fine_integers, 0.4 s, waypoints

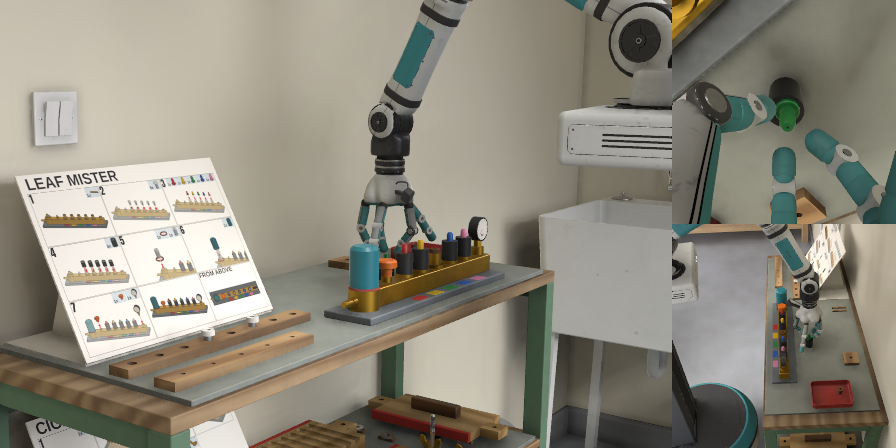R 573 -145 84, 0 0 -100, 98 -19 0, 31, tips 0 -23 146, 109 -35 132, 14 19 146, -14 19 146, -110 -36 132. Camera -163 1670 441, 42 -89 -16, -90 -43 1
57350,-14465,8434,24199,19993,16,3074,0,-2313,14627,10874,-3512,13241,1424,1926,14623,-1352,1865,14626,-10974,-3559,13190

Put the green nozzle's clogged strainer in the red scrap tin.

50863,-13194,13149,24214,20003,-2,3111,0,-2327,14627,11268,-3665,12973,1395,1913,14641,-1360,1894,14626,-11180,-3619,13021
